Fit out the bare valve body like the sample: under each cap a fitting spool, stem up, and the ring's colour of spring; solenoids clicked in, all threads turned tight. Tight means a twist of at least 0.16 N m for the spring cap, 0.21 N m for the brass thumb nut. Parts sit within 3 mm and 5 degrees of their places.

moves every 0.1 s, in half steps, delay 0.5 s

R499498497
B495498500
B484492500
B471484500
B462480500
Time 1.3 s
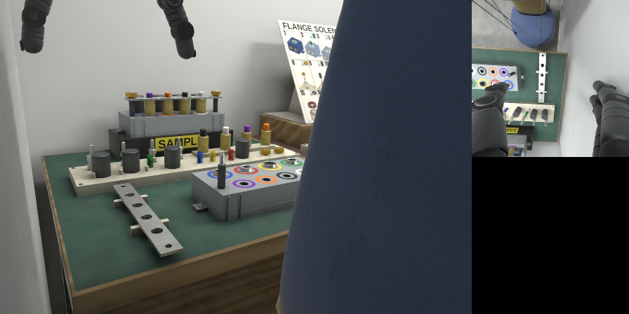C517 R461498358500600499413499450152t500408677i515590678m485590678e544388427

B460479499
B465482499
B477488500
hold
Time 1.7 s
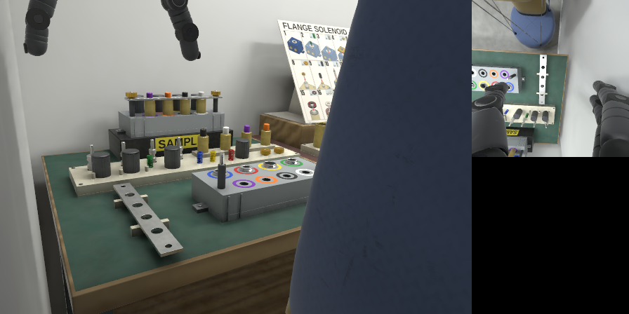C517 R464499355500600499413500450152t500408677i515590678m485590678e547388425

hold
hold
hold
hold
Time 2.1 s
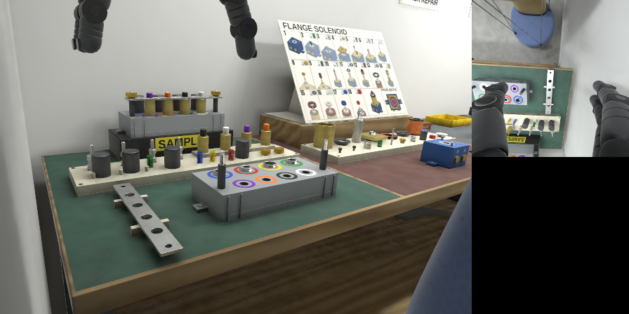C517 R482497345499600499413499450152t500408677i515590678m485590678e562388415

hold
hold
hold
R494506520500502500500t500506500i500494500m500494500
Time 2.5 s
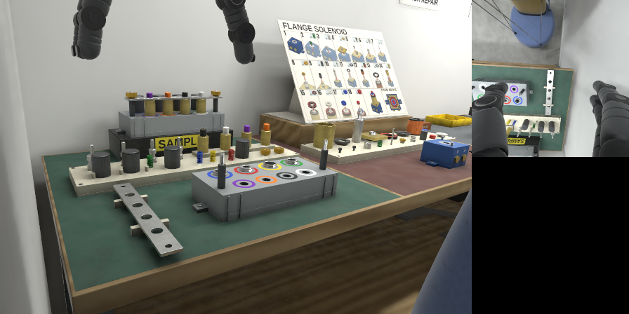C517 R481499346500600499413500450152t500408677i515590678m485590678e564389414

R492514546500506500500t500512500i500488500m500488500
R490522576500510500500t500511500i500489500m500489500
R487530599502514501500t500510499i500490499m500490499e525526542
R483534611502516501500t500507499i500490499m500490499e529526544
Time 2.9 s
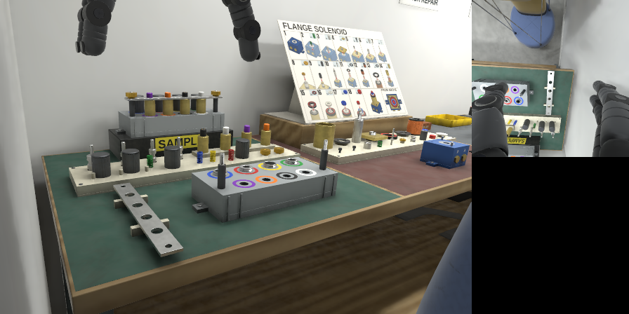C517 R482498345500600499413499450152t500408677i515590678m485590678e565388414

R483534612502518501500t500506500i500489500m500489500e525530542
R483534611502518501500t500506500i500488500m500488500e523532539
R483534611502518501500t500507500i500487500m500487500e519532537
R483534611502518501500t500508500i500488500m500488500e514532534
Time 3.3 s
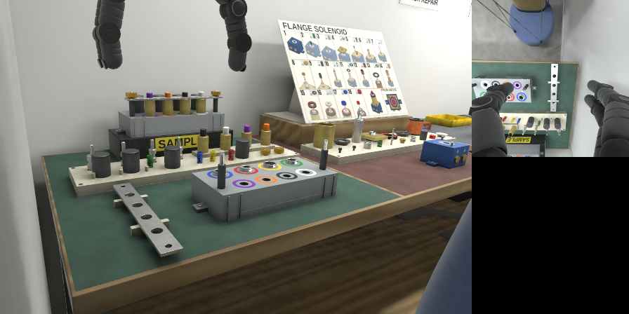C517 R480502358500600499411499455136t500420677i515578679m485578679e567392420

R481536612503518499500t500508500i500488500m500488500e511532531
R481538612502518501500t500508500i500488500m500488500e508536529
R482538610504518502500t500509500i500488500m500488500e506536528
R483536611504518502500t500509500i500488500m500488500e503534524
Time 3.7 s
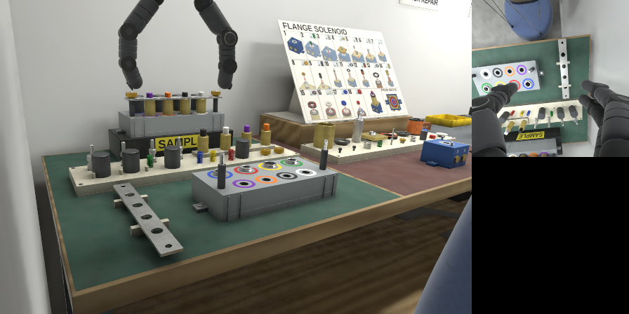C517 R477511384500600499405499468115t500428677i515565678m485565678e573398429

R483538611502518501500t500510500i500488500m500488500e497538523
R482540610502518501500t500509500i500488500m500488500e493540521
R482544605504516500500t500511500i500488500m500488500
R485544589504512500500t500512500i500488500m500488500
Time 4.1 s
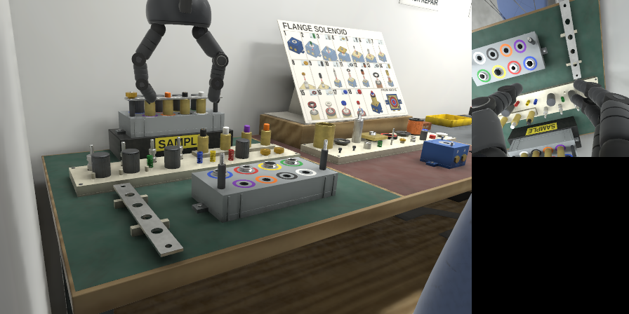C517 R474520410500600498402500481091t500437677i515551678m485551678e576405436

R488544568502508501500t500512500i500488500m500488500
R492554537t500512500i500490500m500490500
R496564507t500512500i500495500m500495500e486540513
R497552496t500512500i500496500m500496500e489528508
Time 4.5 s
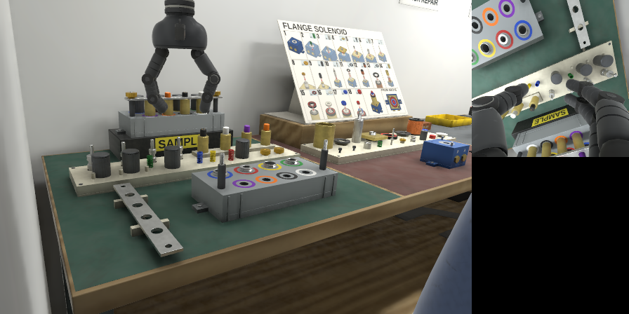C517 R471529436500600499400500495066t500449677i515537678m485537678e577413441

R498534495t500512500i500498500m500498500
R498514495t500508498i500492498m500492498
Rt500503500i500499500m500499500
Rt500507498i500496499m500496499
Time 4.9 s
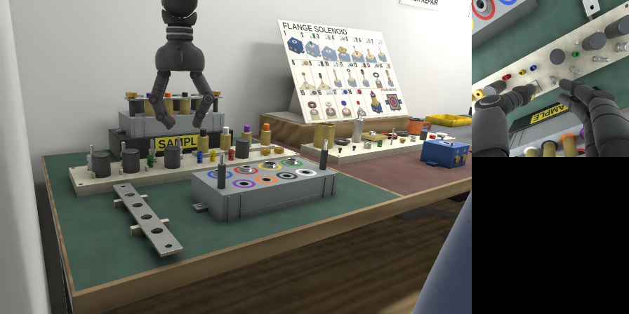C517 R469541449501600499400501500038t500463677i515524678m485524678e574422445

Rt500515495i500491497m500491497
Rt500501501i500503501m500503501
Rt500496502
Ri500507502m500507502
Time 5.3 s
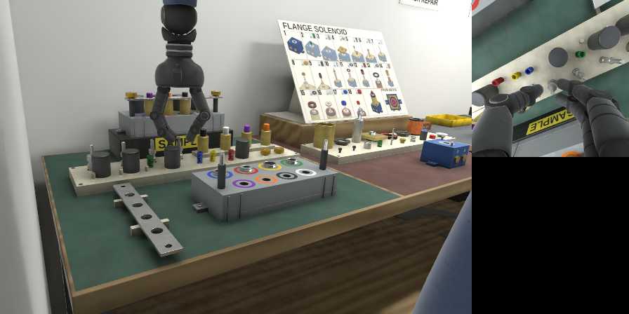C517 R469548449500600500400500500020t500476676i515519677m485519677e573426446

hold
hold
hold
R500496496
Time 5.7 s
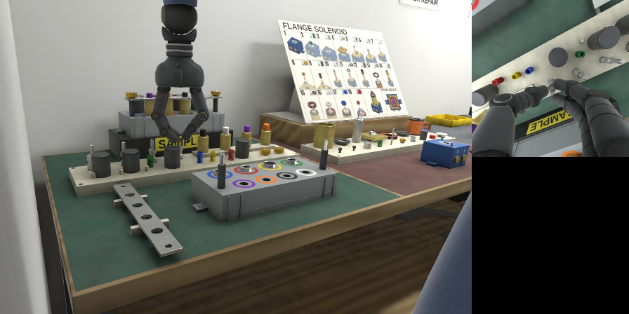C517 R469548449500600500400500500010t500483675i515516677m485516677e573426446

hold
R500496496
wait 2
R497514501
R495530504
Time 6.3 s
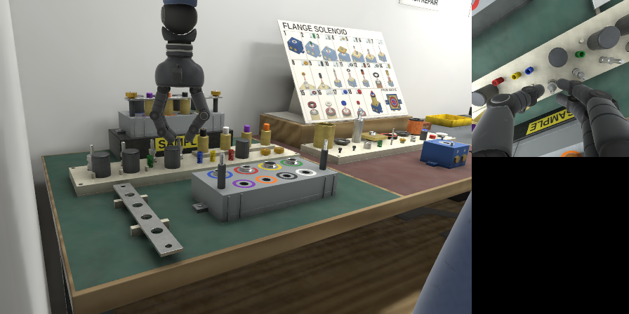C517 R469548448500600500400500500021t500478677i515521678m485521678e573426446

R496532503
R501522498
R502510496
hold
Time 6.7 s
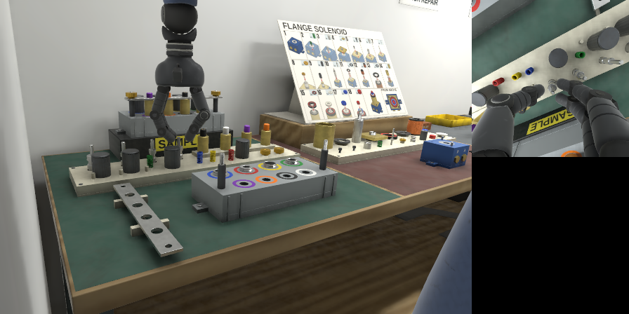C517 R469548448500600500400500500021t500478677i515521678m485521678e573426446

hold
hold
Rt500505500i500495500m500495500
R501500498
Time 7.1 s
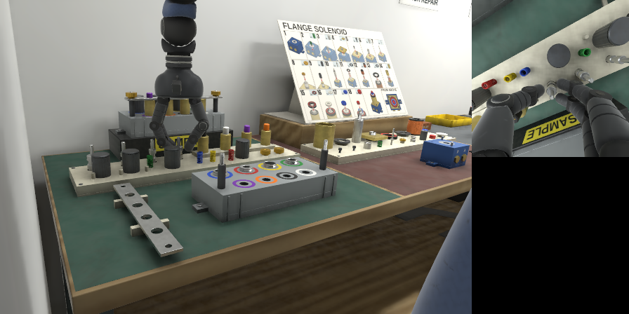C517 R469555449501600500400501500021t500478677i515521678m485521678e572431448

Rt500505500i500495500m500495500
Rt500505500i500495500m500495500
Rt500505500i500495500m500499500
Rt500499500i500495500
Rt500503499i500498499m500497499
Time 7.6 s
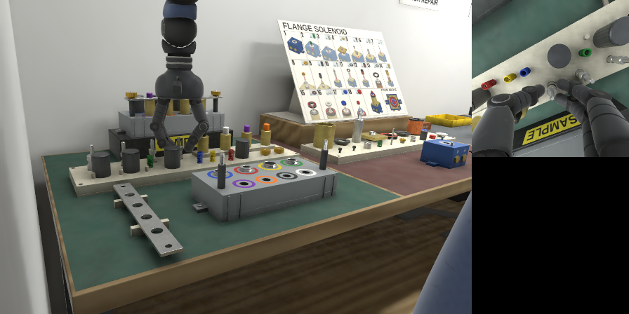C517 R469555449500600500400500500017t500480677i515519678m485519678e572431448

R499494497t500506497i500496498m500493498
R499474497t500508497
R501450494m500494498e506474492
R511426479502500501500t500508497i500496498m500494497e517456489
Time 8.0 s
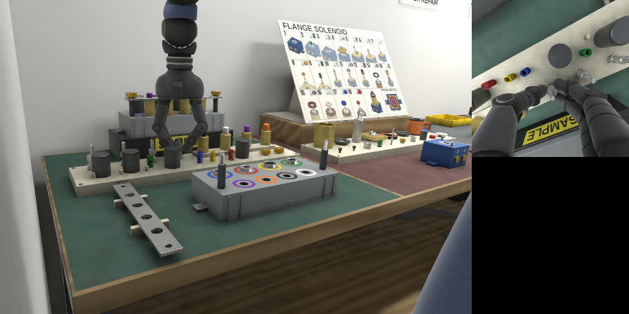C517 R469555449500600500400500500009t500484677i515515679m485516679e572431448

R522412457m500493497e530450491
R538426432499500502500t500509497i500495498m500492497e539458498
R551456409t500509496e545472505
R558478400499500502500i500494498m500491497e541484508
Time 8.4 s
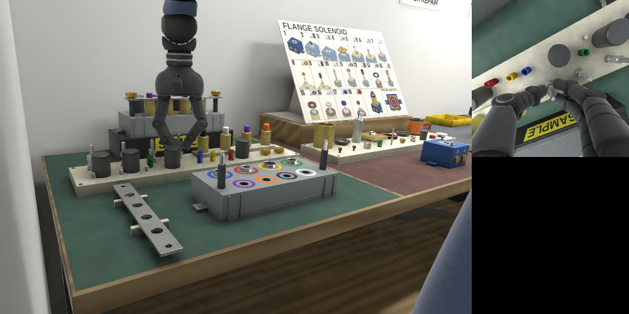C517 R469552449500600500400500500008t500484677i515513678m485515679e572430448

R559492395t500509496e536492509
R559498393499500502500e528498507
R559504395e523500507
R549508408e513506509
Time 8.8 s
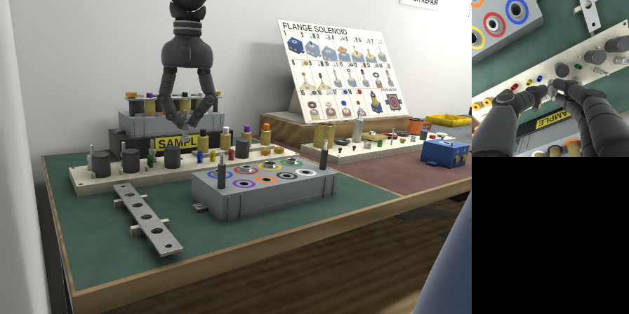C517 R475536438499600500400499500007t500485676i515513678m485515678e580419446

R538514427497500501500e505510507
R522522457
R509524482
R501514494
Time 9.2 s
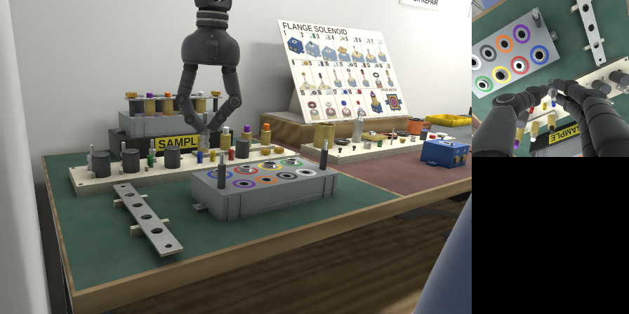C517 R488535415496600501400496500006t500485676i515513678m485516678e588415447

hold
hold
hold
hold
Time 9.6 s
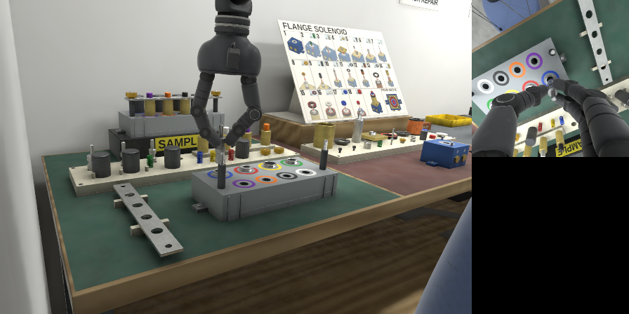C517 R495538402495600501400495500006t500485676i515513678m485516678e590416448

hold
R499500497
R501502498503500504500
R501504498504500505500
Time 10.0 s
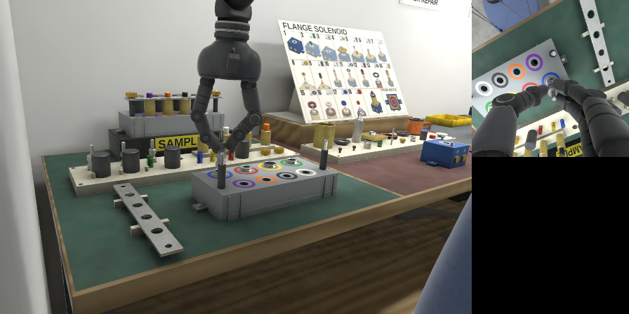C517 R495540402496600500400496500006t500485676i515513678m485516678e589418449

R499502497
R499502497
R499502497
R499504497
R500504496
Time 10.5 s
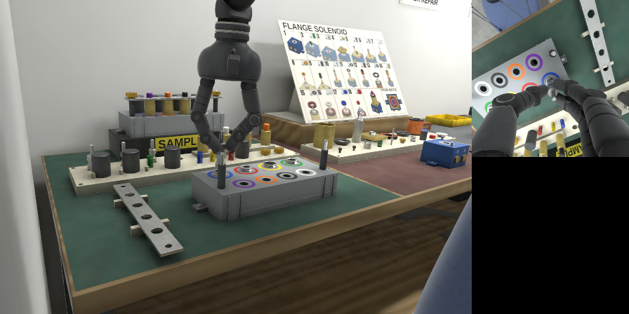C517 R495540402495600501400495500006t500485676i515513678m485516678e590418449

R500504496
R499506497
R499506497
R499506497
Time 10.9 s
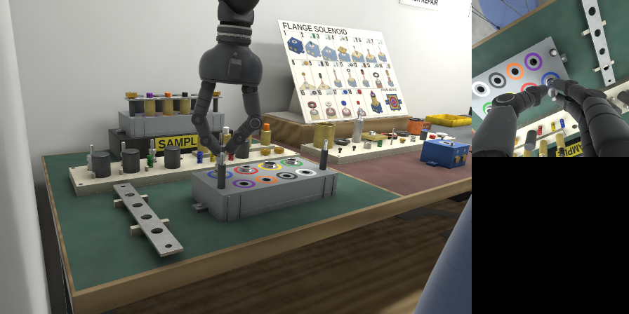C517 R495541402494600502400494500006t500485676i515513678m485516678e589418449

R499506497
R499506497
R499506497
R499506497
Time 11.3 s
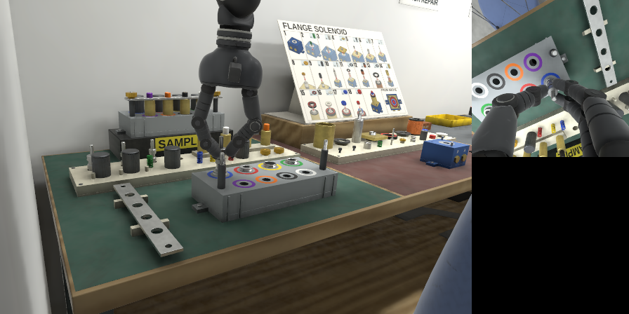C517 R495543402494600502400494500006t500485676i515513678m485516678e589420449

R499506497
R500508496
R500508496i500495498m500490496
R499506497
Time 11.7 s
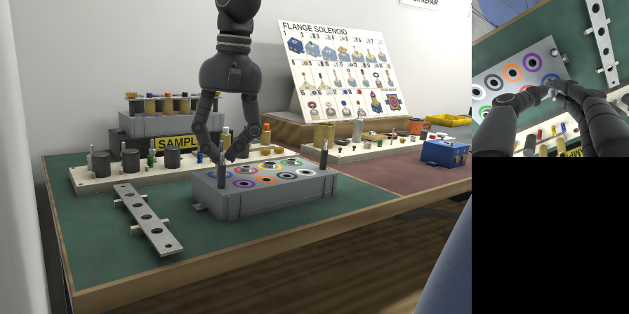C517 R495545402494600502400494500006t500485676i515513678m485516678e588421450

R499506497
R499508497
hold
R499500497
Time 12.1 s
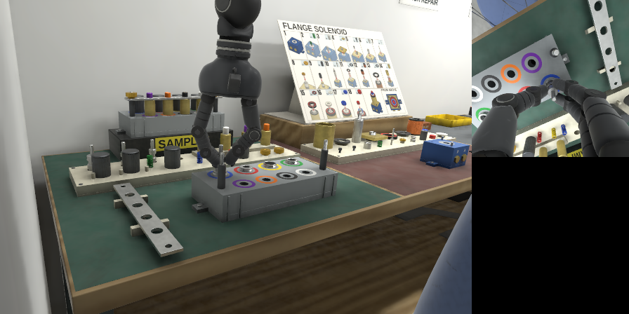C517 R495547402494600502400494500006t500485676i515513678m485516678e588423451

hold
hold
Rt500506497i500496498m500492497
Rt500502499i500499499m500497499
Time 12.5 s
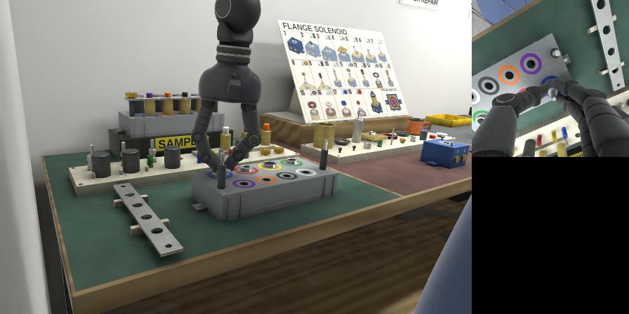C517 R495550402494600502400494500006t500485676i515513678m485515678e587424451

Rt500499500i500501500m500501500
Rt500498500i500502500m500502500
Rt500497500i500504500m500504500
Rt500497500i500504500m500504500
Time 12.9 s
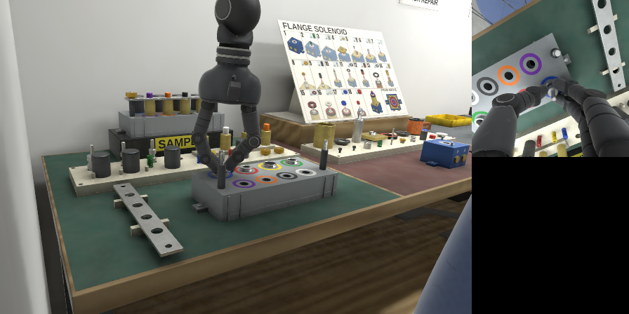C517 R495550402494600502400494500006t500485676i515513678m485515678e587424451

Rt500497500i500504500
Rm500501500
Ri500502501
Rt500499500
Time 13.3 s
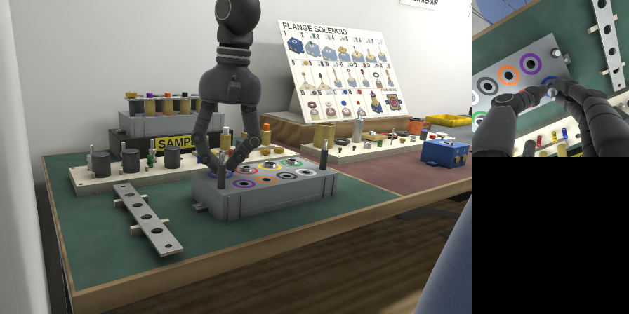C517 R495550402494600502400494500010t500483676i515514678m485517678e587424451

R499494497e503496499
R499476497i500501500e507482495
R498458499
R483452507
R460456517501498498500
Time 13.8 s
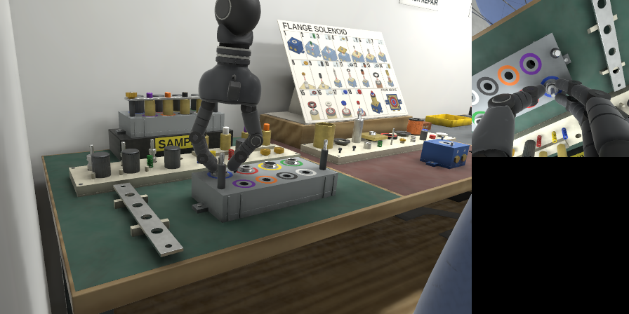C517 R495550402494600502400494500017t500480676i515519678m485520678e587424451

R431468534499496497500
R408482547499494497500e447498477
R399492552501494498500e433502472
R396494552501494498500e427510471
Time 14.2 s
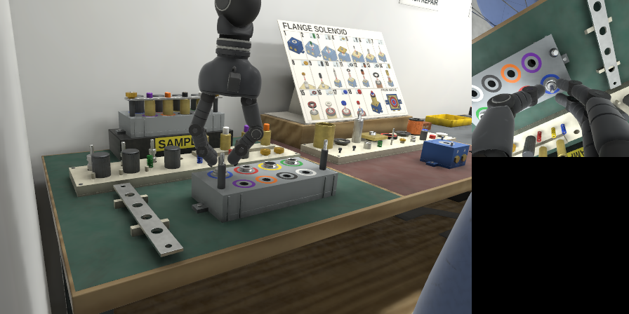C517 R495545402494600502400494500018t500479676i515520678m485520678e588421450

R399498552501494498500e423514470
R401502552501494498500e419518465
R401508552501494498500e416522461
R405516550503494499500e416528459
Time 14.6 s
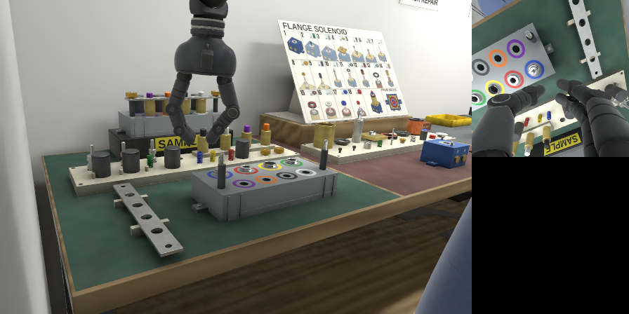C517 R481538410496600501400496497019t500479676i515520678m485520678e581418446

R422530538503494499500
R444540525503494499500
R471536512
R491526504
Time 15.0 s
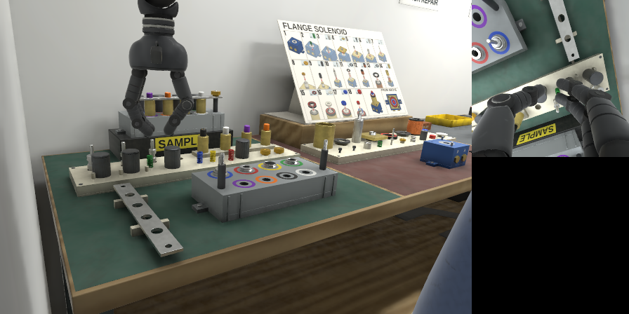C517 R459538423498600500400498492019t500479676i515520678m485520678e564420439

R501514498
hold
R501498498
hold
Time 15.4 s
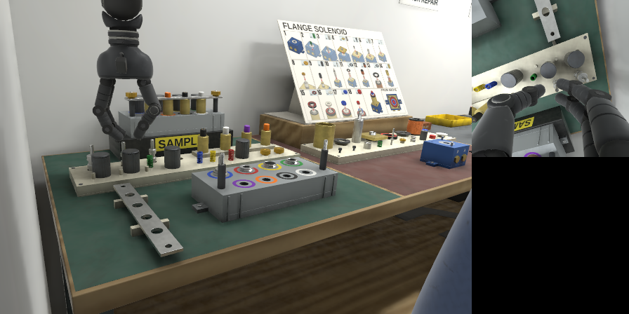C517 R442545432501600499401501488019t500479676i515520678m485520678e548427431

hold
R499514497i500499500m500499500
R498530499t500503499i500497499m500497499
R498530499t500502500i500497500m500497500
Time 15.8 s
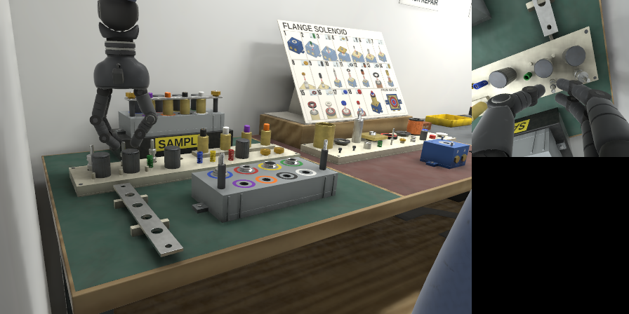C517 R441549433500600500401500487019t500479676i515520678m485520678e546429431

R499518497t500503499i500497499m500497499
R500508496t500506498i500495498m500495498
Rt500500501i500500501m500501500
Ri500501501m500501501
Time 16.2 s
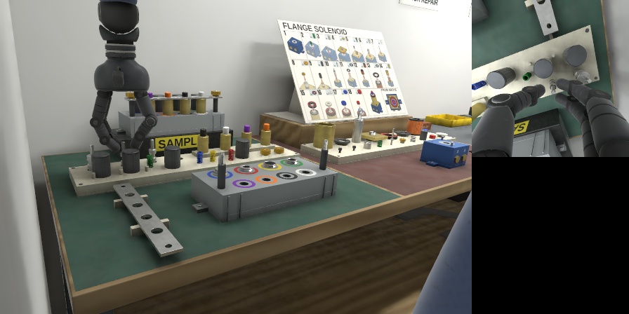C517 R441551433500600501401500487018t500479676i515520678m485520678e546430432

hold
hold
hold
Rt500506500i500495500m500494500
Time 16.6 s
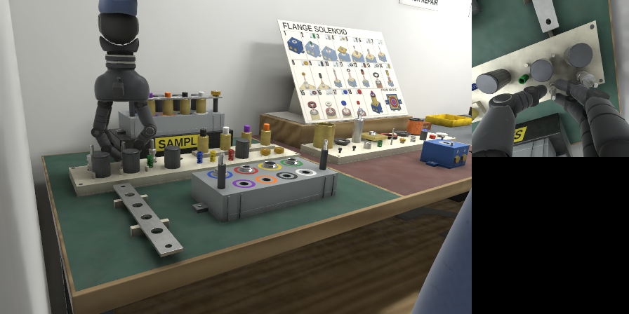C517 R441555433500600501401500487009t500484675i515516677m485516677e545434432

hold
Rt500506500i500495500m500494500
Rt500506500i500494500m500494500
Rt500503500i500494500m500494500
Rt500502499i500498499m500498499
Rt500505497i500497498m500497498
hold
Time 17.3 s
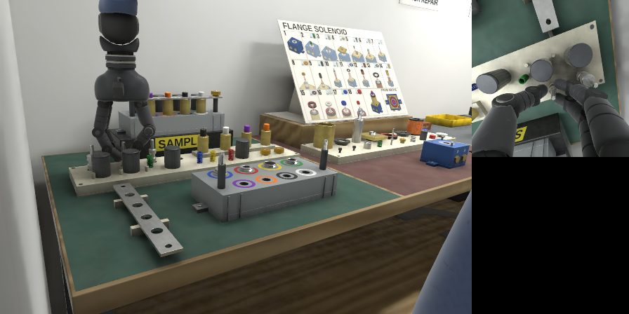C517 R441555433500600501401500487006t500485677i515514678m485514679e545434432

Rt500507497i500495498m500496498
Rt500506498
hold
hold
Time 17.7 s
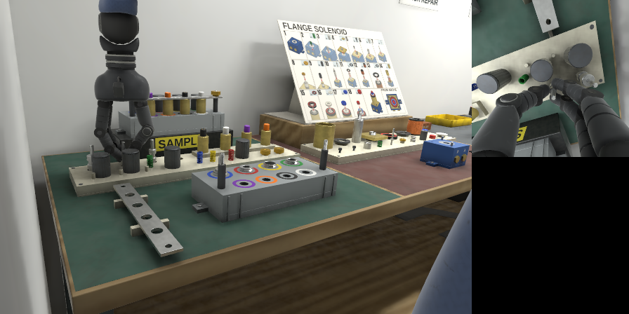C517 R441555433500600501401500487000t500488678i515511679m485509679e545434432

hold
hold
hold
hold
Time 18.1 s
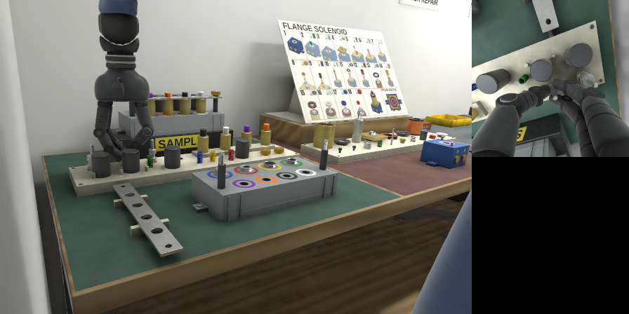C517 R441555433500600501401500487000t500490676i515512678m485508677e545434432

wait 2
R501484498e497492494
R501464498e500480491
R505442496e506472492
R510426494e514462491
R531424489e532458503
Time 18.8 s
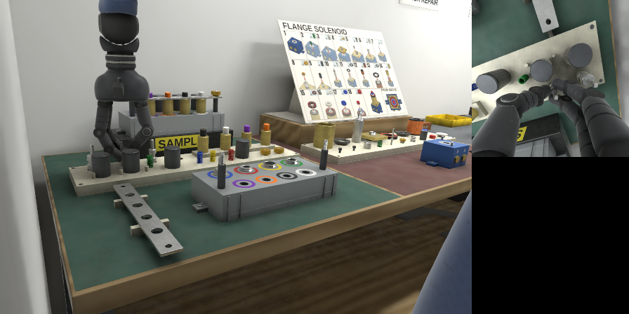C517 R441555433500600501401500487000t500490676i515512678m485507677e545434432

R566442476e561462525
R593462467497500501500e583468540
R605478466e592476545
R609490464497500501500e590486544
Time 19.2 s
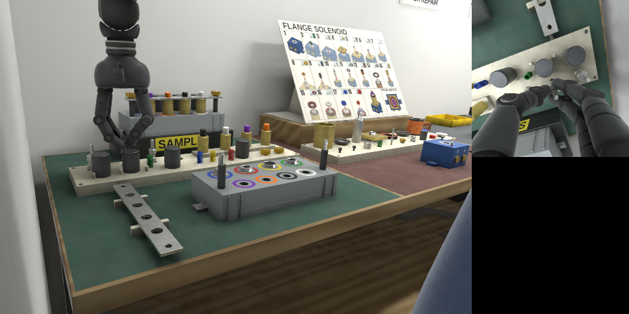C517 R441546433500600501401500487000t500490676i515512678m485507677e547429431

R610498462e591492542
R610498462500500500500e589494537
R610498462500500500500e588496534
R610502462498500499500e587500531
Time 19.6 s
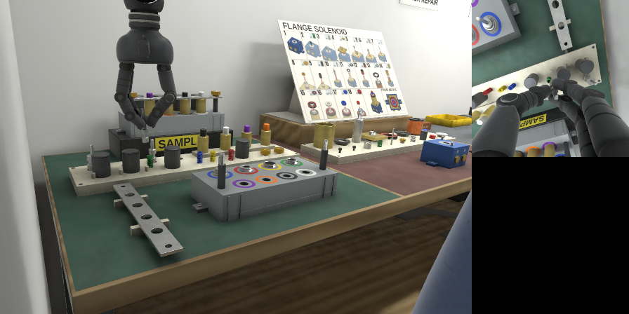C517 R457535428499600501401499487000t500490676i515512678m485507677e561419436

R608504461e585500528
R599508465498500499500e576504523
R580512471498500499500e561512522
R554518478e538516517
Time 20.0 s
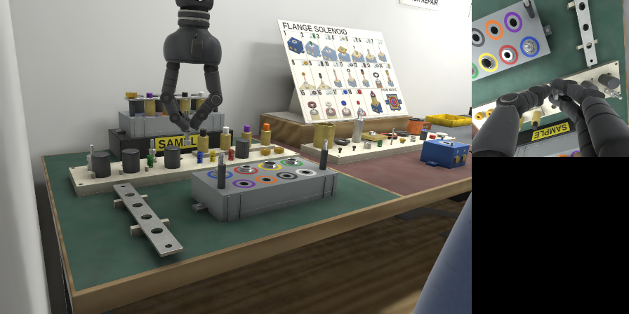C517 R481534420497600501401497487000t500490676i515512678m485507677e581415444

R524522488e514516512
R505518496e502514510
Re501510507
hold
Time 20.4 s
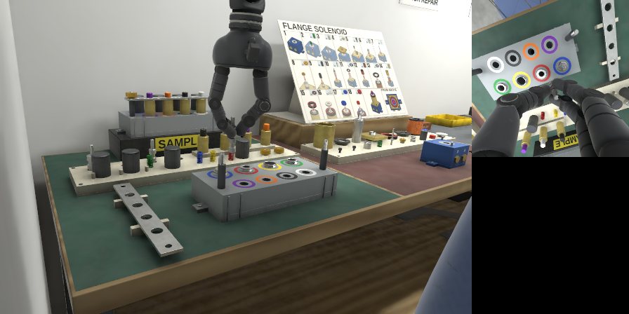C517 R503536412495600500401495487000t500490676i515512678m485507677e600414450

hold
R500498496500500500500
R499498497
hold
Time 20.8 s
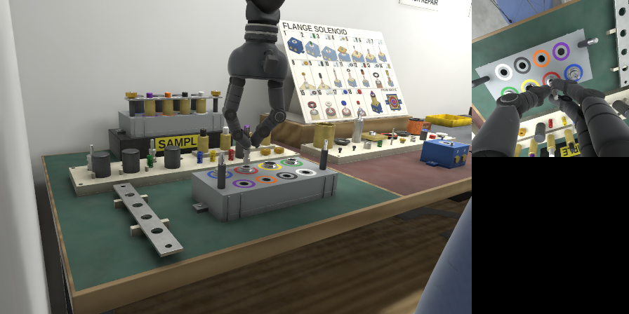C517 R509540410496600500401496487000t500490676i515512678m485507677e604417452

hold
hold
R501500498499500502500
R502502501498500508500
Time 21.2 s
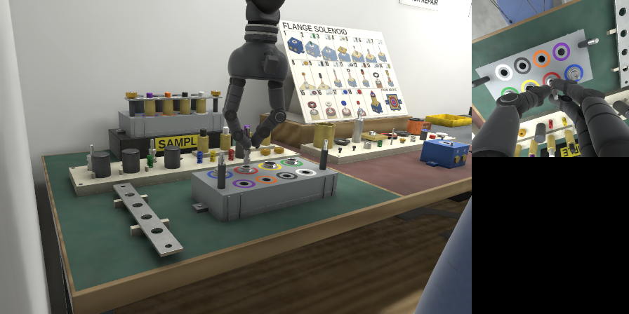C517 R509540410496600500401496487000t500490676i515512678m485507677e604417452

R502504501498500508500
R503504499
R499504497
R497502496
R499502497
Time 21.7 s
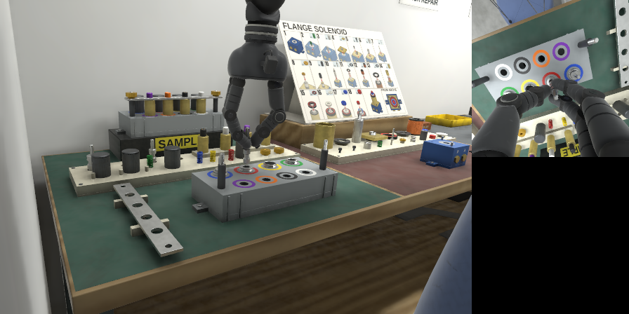C517 R509540410496600499401496487000t500490676i515512678m485507677e605417453

R501502498
R499504497
R499506497
R499508497
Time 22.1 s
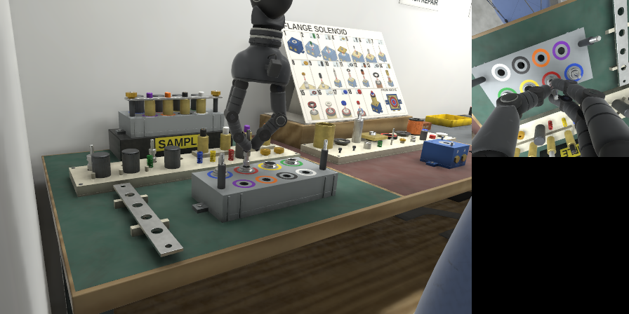C517 R509542411492600498401492487000t500490676i515512678m485507677e608420454

R499508497e501504503
R500508496
R500506496
R499506497
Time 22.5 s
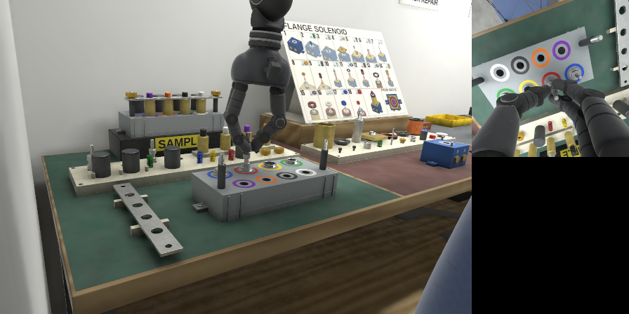C517 R509543411492600498401492487000t500490676i515512678m485507677e608421455

R499506497
R499508497
R499508497
R499508497
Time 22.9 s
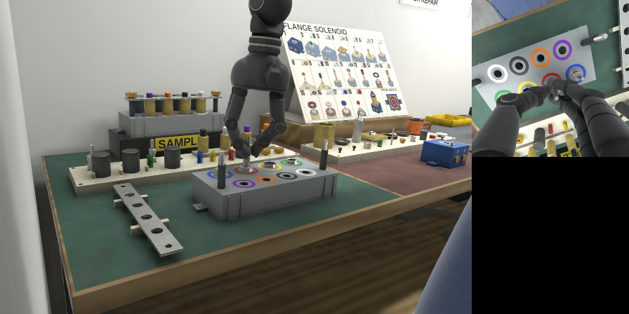C517 R509545411492600498401492487000t500490676i515512678m485507677e607421455

R499506497
R499504497
hold
hold
